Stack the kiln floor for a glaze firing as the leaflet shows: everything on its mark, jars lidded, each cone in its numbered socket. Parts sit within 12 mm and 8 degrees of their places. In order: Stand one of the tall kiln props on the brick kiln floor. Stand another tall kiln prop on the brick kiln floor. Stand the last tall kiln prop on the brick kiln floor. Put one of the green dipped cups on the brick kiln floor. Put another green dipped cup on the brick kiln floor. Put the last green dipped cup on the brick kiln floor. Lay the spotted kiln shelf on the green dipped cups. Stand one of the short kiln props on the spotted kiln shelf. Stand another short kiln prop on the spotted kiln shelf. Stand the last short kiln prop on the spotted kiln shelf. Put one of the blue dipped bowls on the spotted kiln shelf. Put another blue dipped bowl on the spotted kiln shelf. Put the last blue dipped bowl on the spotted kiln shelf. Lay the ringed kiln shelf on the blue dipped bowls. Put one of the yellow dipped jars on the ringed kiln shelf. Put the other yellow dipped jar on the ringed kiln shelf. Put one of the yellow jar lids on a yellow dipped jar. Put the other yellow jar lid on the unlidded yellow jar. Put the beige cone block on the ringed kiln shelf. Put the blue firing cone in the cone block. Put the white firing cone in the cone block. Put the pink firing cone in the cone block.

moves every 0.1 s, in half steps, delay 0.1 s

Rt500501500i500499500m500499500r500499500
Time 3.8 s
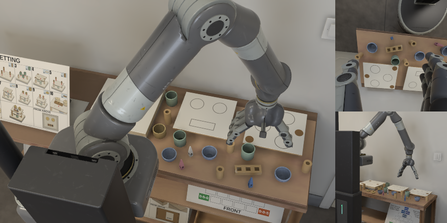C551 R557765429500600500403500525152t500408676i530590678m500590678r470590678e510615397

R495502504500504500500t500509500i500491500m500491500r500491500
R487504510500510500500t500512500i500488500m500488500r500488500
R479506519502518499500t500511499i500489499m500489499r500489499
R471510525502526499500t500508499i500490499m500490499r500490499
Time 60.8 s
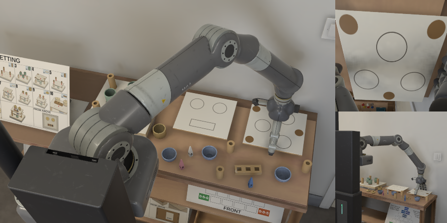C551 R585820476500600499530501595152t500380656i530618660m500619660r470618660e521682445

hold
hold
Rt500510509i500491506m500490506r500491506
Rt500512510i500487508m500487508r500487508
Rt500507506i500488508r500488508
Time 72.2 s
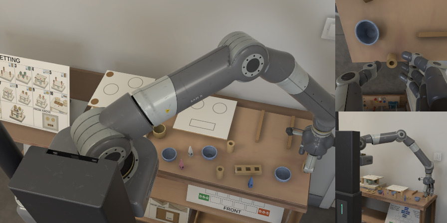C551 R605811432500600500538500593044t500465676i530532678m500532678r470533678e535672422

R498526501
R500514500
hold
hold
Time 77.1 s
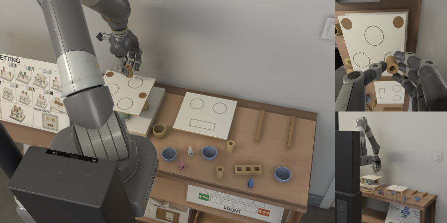C551 R438773528501600500538500593023t500478675i530515677m500525679r470516676e421638457

R423502545m500486496e465534510
R437510536
R458520525t500507498
R477522516i500501500
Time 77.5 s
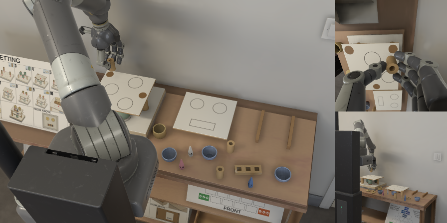C551 R422774537500600500538500593023t500478675i530515677m500524679r470516676e415646459

R489514506
hold
Rt500507498m500487496
hold
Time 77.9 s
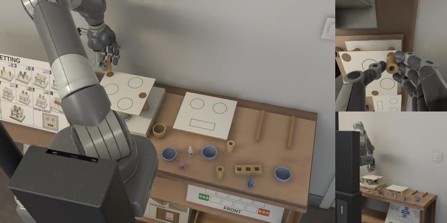C551 R420777538500600500538500593023t500477676i530516677m500524679r470516676e414648460

R501502502
R500508500506500498500r500501500
R500514497510500497500
R499520496510500497500
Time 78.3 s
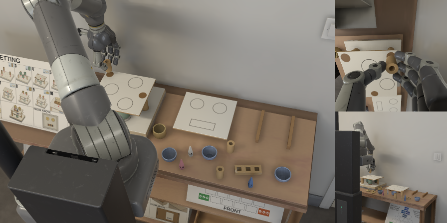C551 R420778538501600503538497593024t500477676i530516677m500524679r470516676e413647459

R500526497506500498500
R500524500
R501516502502500499500t500505498m500490497
R500508500t500502499m500497499
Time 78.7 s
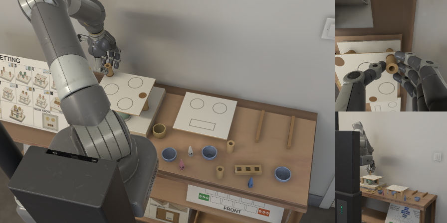C551 R420783538502600506538493592024t500477676i530516677m500524679r470516676e412649459

Rt500499500i500501500m500501500r500501500
Rt500498500i500503500m500502500r500502500
Rt500496500i500504500m500503500r500504500
Rt500495500i500505500m500504500r500505500
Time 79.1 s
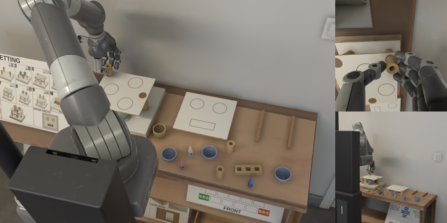C551 R420784538503600507538493592027t500476676i530518677m500527679r470518676e412649459

Rt500491500i500511501m500507499r500511501
Rt500493500i500510501m500504499r500510501
Ri500508501m500502499r500508501
hold
